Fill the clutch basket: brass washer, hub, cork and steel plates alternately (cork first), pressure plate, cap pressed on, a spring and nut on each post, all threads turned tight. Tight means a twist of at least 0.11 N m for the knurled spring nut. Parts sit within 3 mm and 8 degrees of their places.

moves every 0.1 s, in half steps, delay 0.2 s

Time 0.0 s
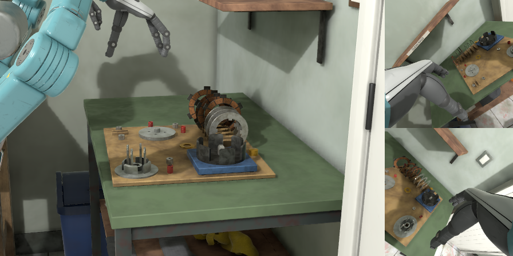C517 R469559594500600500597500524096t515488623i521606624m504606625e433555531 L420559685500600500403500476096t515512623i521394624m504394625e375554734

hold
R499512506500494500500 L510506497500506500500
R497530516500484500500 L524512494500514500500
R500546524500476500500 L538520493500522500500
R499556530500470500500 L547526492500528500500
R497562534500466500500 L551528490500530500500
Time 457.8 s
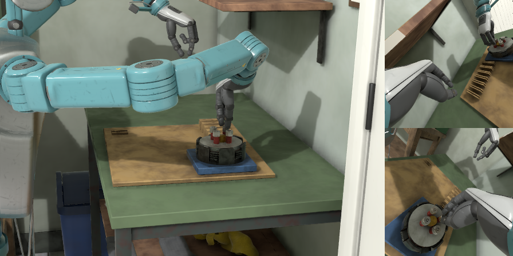C517 R521608626500600500486500599004t515537625i524556626m506556624e480569554 L494579700516599495405517527001t516465624i516441625m507457574e400538744

R498516496500596502500e475488466
R498516496498594502500e484484481
R496516496498594502500t500499500m500503503
R496516498498598500500m500504503
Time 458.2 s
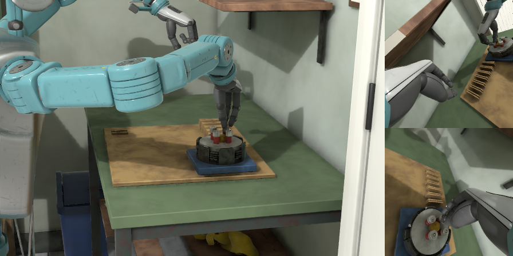C517 R521608626500600501556500583004t515537625i524556626m506556624e473566543 L494578700517599495405517527001t516465624i516441625m507457574e400538744

R496516498500602500500
R498516500500608502500m500504503e527470560
R498516500500610502500e533466582
R498516500498612500500e532466598
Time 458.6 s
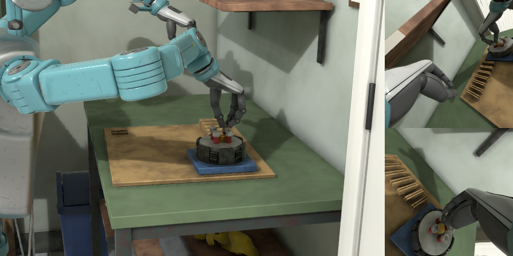C517 R521608625500600501597499525005t515537625i524556626m506556624e474562547 L494579700516599495405517527001t516465624i516441625m507457574e400538744

R498516500498614500500m500505504e527468606
R498516502500614500500m501505504e523482604
R498516502500612500500e511478603 Le500500500
R500516502500612500500m501505504e503476602
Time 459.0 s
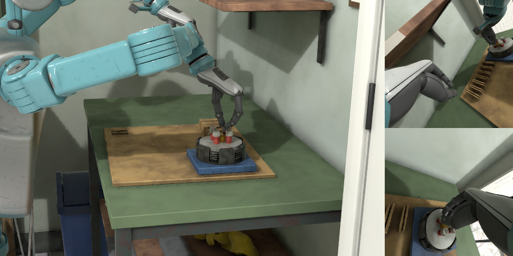C517 R521608626500600500583500445005t515537625i524556626m506556625e481554566 L494578700517599495405517527001t516465624i516441625m507457574e400537744

R500516502500610500500m501506504e500490590
R500516502500576500500e503506560
R502516500498532500500m500506504
R502516500
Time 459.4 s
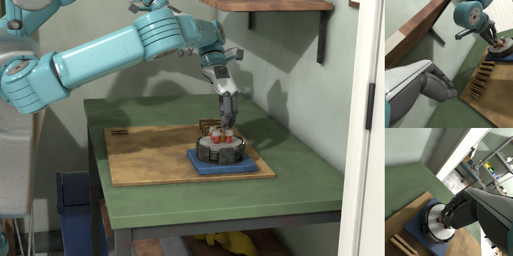C517 R520608626500600500520500402005t515537625i524556626m507556625e482549587 L494579700517599495405517527001t516465624i516441625m507457574e400538744

Rm500507504
hold
Rt500499500i500501500m500508504
R502510500502500498500t500494500i500506500m500514504
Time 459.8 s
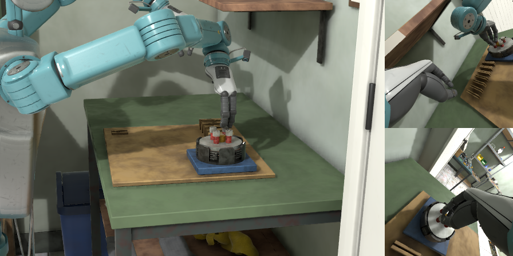C517 R520608626500600499513499401005t515537625i524556626m506556625e482550590 L494579700517599495405517527001t516465624i516441625m507457574e400538744

R502504500502496498500m500516504e496488500
R502504498502464498500m500515503e488470481
R502504496500424498500m500514503
R500498496500400498500m500497498
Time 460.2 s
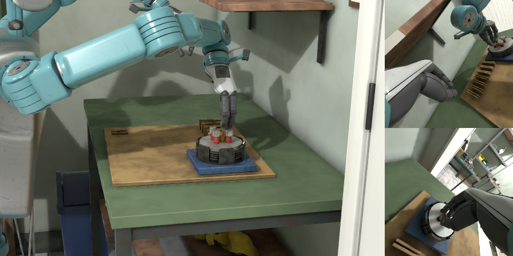C517 R520608626500600500514500401013t515532625i524561626m506559625e481549590 L494579700516599495405517527001t516465624i516441625m507457574e400538744

R502498498502394498500m501496498
R502500498502394500500m501496499
R500500498500394500500m500497499
R500500498500394500500
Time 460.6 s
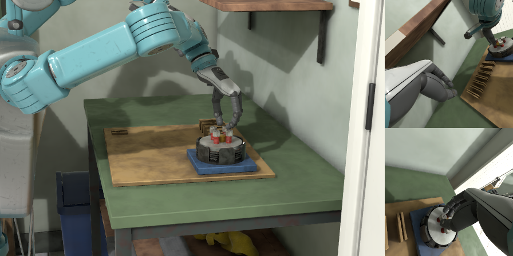C517 R520608626500600500578500438018t515531625i524563626m506565626e479545576 L494579700516599495405517527001t516465624i516441625m507457574e400537744

R500500498502394500500e474534402
R500500498502394500500
R500500498500394500500
R502500498500400500500e482538449
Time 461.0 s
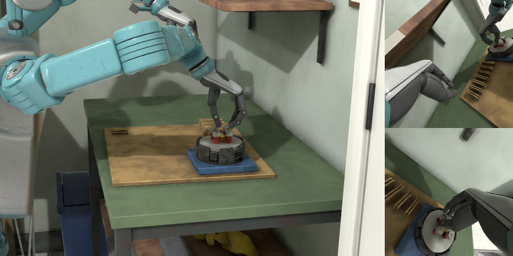C517 R520608626500600500600500502017t515531625i524563626m506563625e475551554 L494579700516599495405517527001t516465624i516441625m507457574e400538744

R504502498500408500500
R504502500500410500500
R502500500500410500500e514538501
R502502500502418500500e519546514
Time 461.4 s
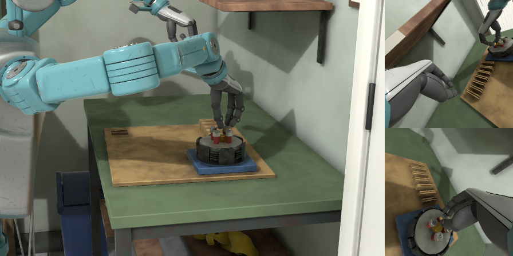C517 R520608625500600500566500575017t515531625i524563626m506563625e471559543 L494579700516599495405517527001t516465624i516441625m507457574e400538744

R502510500502448500500
R500514500500480500500
R498514500
R498514500
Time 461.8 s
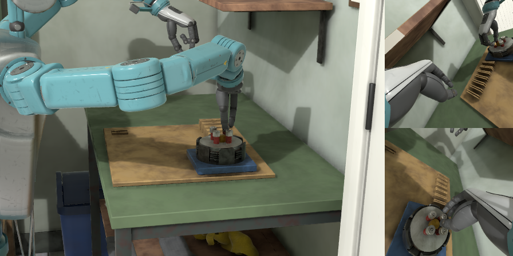C517 R521610625500600501524499597017t515531625i524563626m506563625e474566544 L495579700516599495405517527001t516465624i516441625m507457574e400538744

hold
hold
R500500500
hold
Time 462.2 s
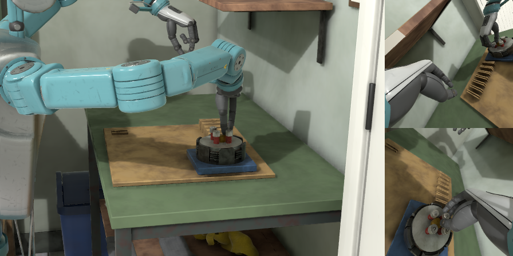C517 R520612625500600500524500597017t515531625i524563626m506563625e474567545 L494579700516599495405517527001t516465624i516441625m507457574e400538744

Rt500503500i500496500m500498500
Rt500505500i500494500m500496500
Rt500506500i500494500m500496500
Rt500501500i500495500m500498500
Rt501508497i499495498m500497498
Rt502517494i498492497m500493497
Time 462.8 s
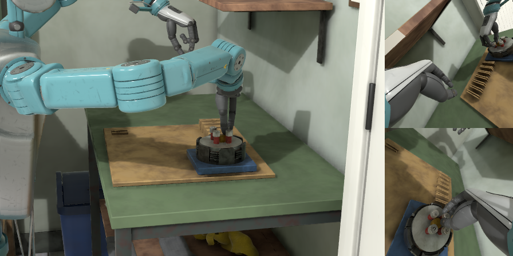C517 R521611625500600500524500597011t515533625i524559626m506560625e474567545 L494579700516599495405517527001t516465624i516441625m507457574e400538744

Rt503523491i497490495m499491495
hold
Rt502522492i498488496m499490496
Ri498488496m500491497
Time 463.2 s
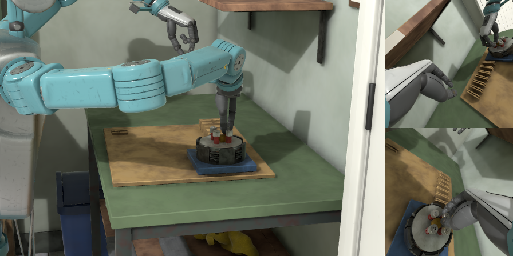C517 R521612625500600500524500597008t515535624i524558626m506559625e474567545 L494579700516599495405517527001t516465624i516441625m507457574e400538744

hold
R500500500500504500500
R500500500500524500500
R500500500500548500500
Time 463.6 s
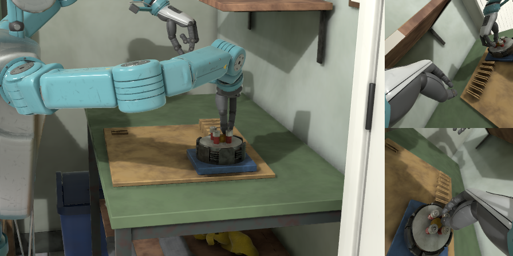C517 R520612625500600500524500597007t515536624i524558626m506558625e474567545 L494579700516599495405517527001t516465624i516441625m507457574e400538744

R498500502500560500500
R498500502500562500500
R498500502500562500500
R498500502500562500500
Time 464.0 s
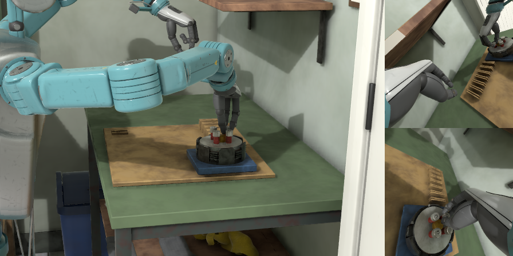C517 R520612625500600500551500586007t514536624i524557626m506558625e472566542 L494579700516599495405517527001t516465624i516441625m507457574e400538744

R500500502500562502500
R500500502500562502500e512478525
R500500502500562500500
R500500502500558500500t505518493i498490496m500492496
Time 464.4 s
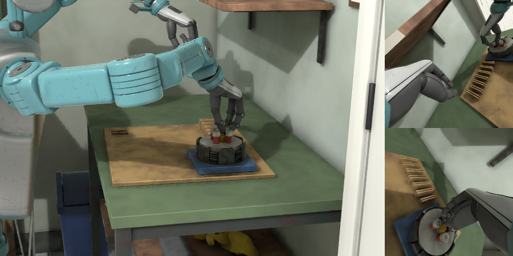C517 R520612626500600500584500554007t513536624i524557626m506559625e473564544 L494579700516599495405517527001t516465624i516441625m507457574e400538744

R500500502500536500500t504514495i498492497m500493497
R500500502500514500500t505514495
Rt505517494i498491497
Rt506520493i498490496m500491496
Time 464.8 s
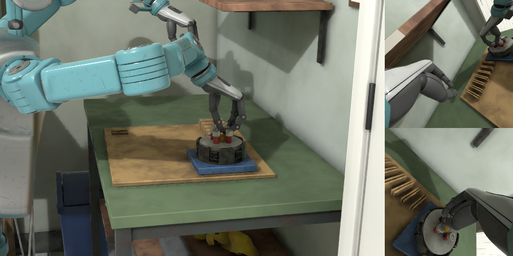C517 R520612626500600500598500519007t513536624i524556625m506559625e476560550 L495579700516599495405517527001t516465624i516441625m507457574e400537744

Rt504516495i498492497m500493497
Rt501505499i499498499m500498499
Rt500499500i500501500m500501500
Rt500499500i500502500m500501500
Rt500498500i500502500m500502500
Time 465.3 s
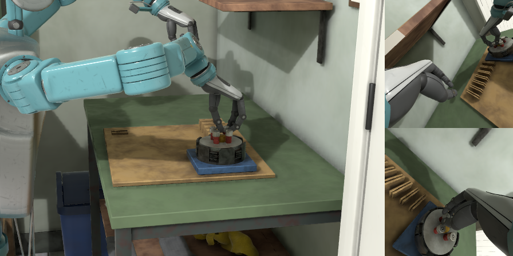C517 R520612626500600500598500518008t513535624i524557625m506559625e476560550 L494579700516599495405517527001t516465624i516441625m507457574e400537744

Rt501497500i500503500m500503500
Rt501496500i500503500m500503500
Rt501496500
Rt501496500m500499500
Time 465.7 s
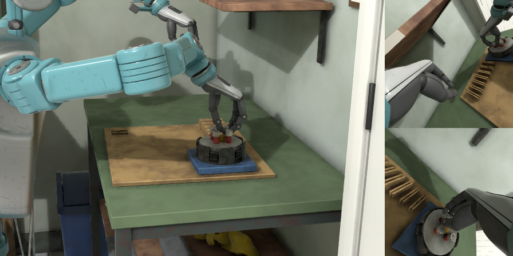C517 R520612626500600500598500518011t512534624i524559625m506561625e476560550 L495579700516599495405517527001t516465624i516441625m507457574e400537744

Rt501496500m500499500
Rt501495500
hold
R498498500
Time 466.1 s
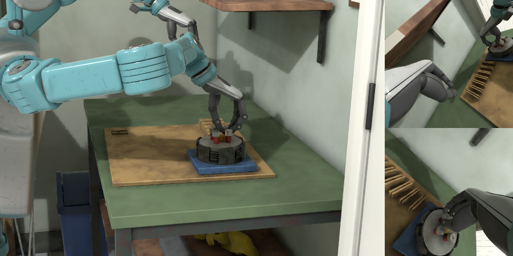C517 R521612626500600500598500518014t513532624i524561626m506562625e476560550 L495579700516599495405517527001t516465624i516441625m507457574e400537744

R498488498
R498478496500492500500t501496501
R498480496500458500500
R500492496500420500500e476518458
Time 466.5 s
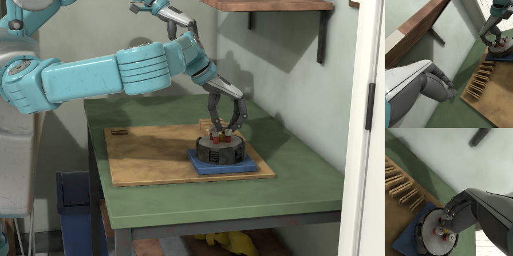C517 R520610626500600500598500519016t513531623i524561626m506562625e476560550 L495579700516599495405517527001t516465624i516441625m507457574e400537744

R502500498500404500500t500499501e481522463
R502500498502404500500t499500501i500501500
R502500498502408500500t500502500
R504500500502410500500t501503500
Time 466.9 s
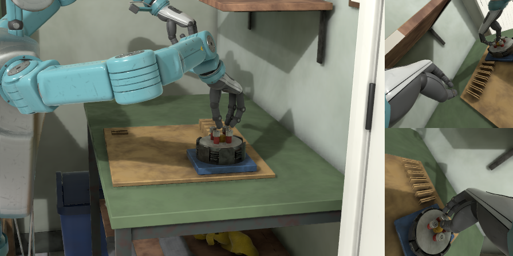C517 R520608625499600500573501569019t514528625i524561626m506562625e472562543 L494579700516599495405517527001t516465624i516441625m507457574e400538744

R502504500500430500500
R500512502500464498500
R498516500
R498514500
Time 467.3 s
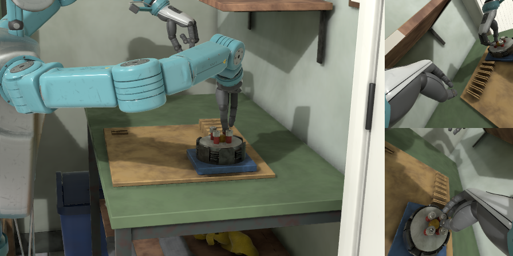C517 R521609625499600500525500597017t514531625i524562626m506562625e474567545 L495579700516599495405517527001t516465624i516441625m507457574e400538744

R500510500
hold
hold
hold
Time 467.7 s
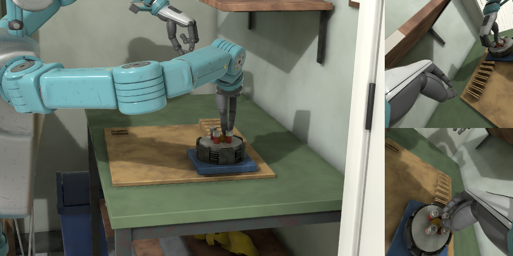C517 R521611625500600500524500597016t515531625i524562626m506562625e474568545 L494579700516599495405517527001t516465624i516441625m507457574e400538744

Rt500506500i500494500m500495500
hold
Rt500506500i500494500m500495500
Rt501506498i499497499m500498499
Rt502514495i498494497m500495497
Rt503522491i497490495m500491495
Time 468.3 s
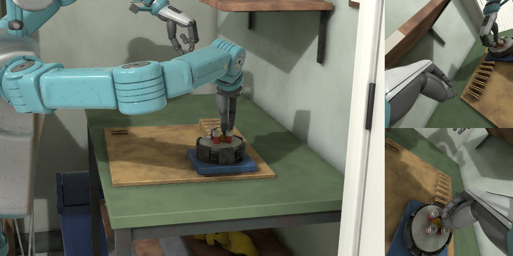C517 R521611625500600500524500597011t515533626i525559626m506559626e474568545 L494579700516599495405517527001t516465624i516441625m507457574e400538744

Rt503523491i498489495
R500500500i498488495m499490495
R500500500500514500500i498487496
R498500502500538500500t502522491
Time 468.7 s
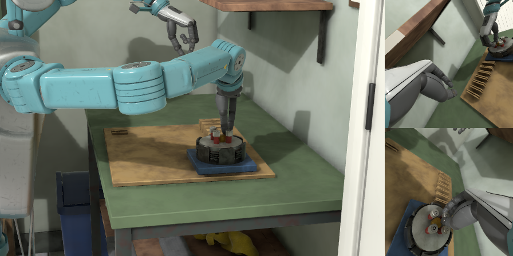C517 R521612625500600500524500597008t515536624i524559625m507558625e474568545 L495579700516599495405517527001t516465624i516441625m507457574e400538744

R498500502500554500500
R498500502500560500500
R500500502500562500500
R500500502500562500500
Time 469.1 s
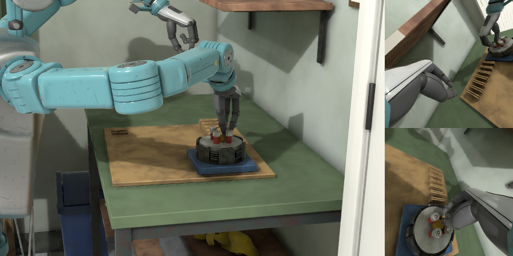C517 R520612625500600500551500586006t513536624i525557625m506558624e473567543 L494579700516599495405517527001t516465624i516441625m507457574e400538744

R500498502502562500500t507521492i497491496
R500500502502562500500
R500500502500562500500
R500500502500564500500e519478539
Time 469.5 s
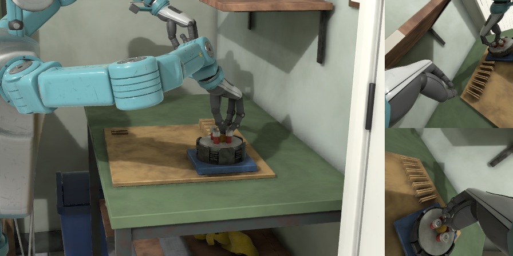C517 R520612626500600501584500555006t511536624i524557625m506558625e473565543 L495579700516599495405517527001t516465624i516441625m507457574e400538744

R500498502500550500500t509522492
R500498502500524500500
hold
hold
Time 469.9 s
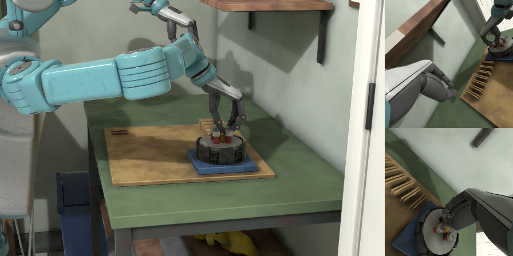C517 R520612626501600500598499519006t511536624i524556625m506559625e476562549 L495579700516599495405517527001t516465624i516441625m507457574e400538744

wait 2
Rt508517494i498493497m500492497
Rt503506498i499497499m500497499
Rt500499500i500501500m500501500
Rt500499500i500501500
Rt501498500i500502500m500502500
Rt501498500i500503500m500503500
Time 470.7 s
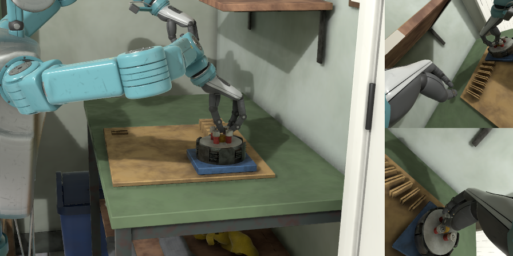C517 R520612626501600500598499518009t510535624i524557625m506560625e476562550 L495579700516599495405517527001t516465624i516441625m507457574e400538744

Rt501497500i500503500m500503500
Rt501497500m500501500
Rm500499500
hold
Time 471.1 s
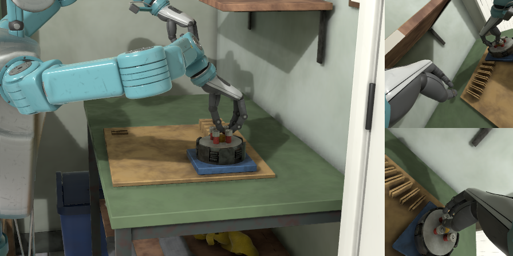C517 R520612626500600500598500518013t510533624i524561625m506563625e476562550 L495579700516599495405517527001t516465624i516441625m507457574e400538744

R498498498t502497500
R498488498
R500478496500494500500
R500480498500458502500
R500494498500420502500t500497501
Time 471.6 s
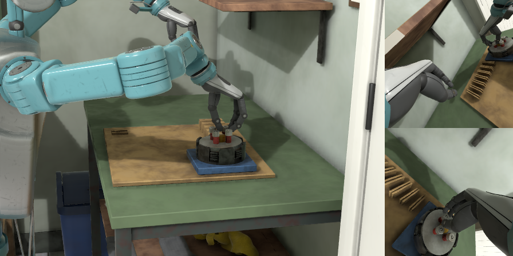C517 R520611626500600500598500518014t511532624i524561625m506561625e476561550 L495579700516599495405517527001t516465624i516441625m507457574e400538744

R502500496500404500500t501500501i500501500e481522461
R502500498502404500500t502501500m501501500
R502500500502406500500
R502502500500406500500t502501500
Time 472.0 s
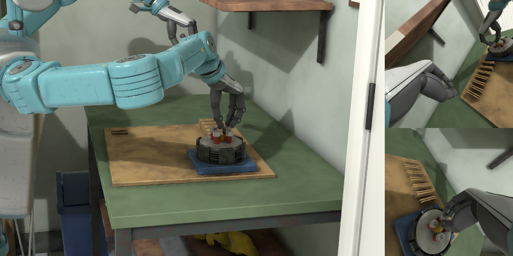C517 R520608625499600500573501568017t512530624i524562625m506561625e473565543 L495579700516599495405517527001t516465624i516441625m507457574e400538744

R502504500502430498500
R498512502502466498500
R498516500
R500514500
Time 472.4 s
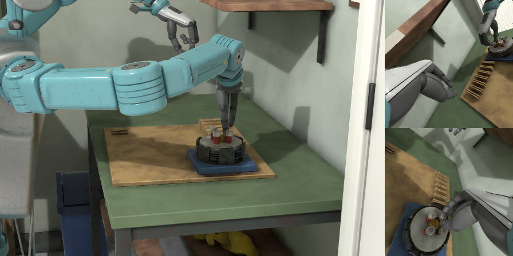C517 R521609625500600501525499597016t514531624i524562625m507562625e474568544 L495579700516599495405517527001t516465624i516441625m507457574e400538744

R500510500
hold
hold
Ri500501500
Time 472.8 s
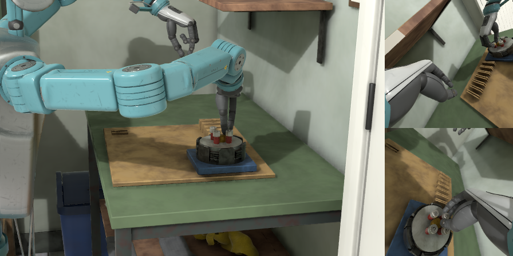C517 R521612625500600500523500597016t515531624i524562625m507562625e474569545 L495579700516599495405517527001t516465624i516441625m507457574e400538744

Rt500505500i500496500m500496500
hold
Rt500505500m500496500
Rt500499500i500498500m500501500
Rt501509497i499497499m500496498
Rt502518493i499493497m499492496
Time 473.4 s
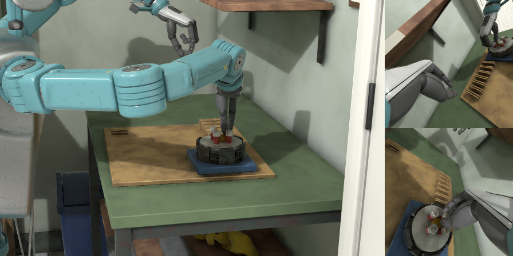C517 R521612625500600500524500597012t515533625i524559625m507561625e474569545 L494579700516599495405517527001t516465624i516441625m507457574e400538744

Rt503523491i498490496m499489495
hold
Rt502520492
hold
R500498500500516500500e493490493
R500498500500542500500
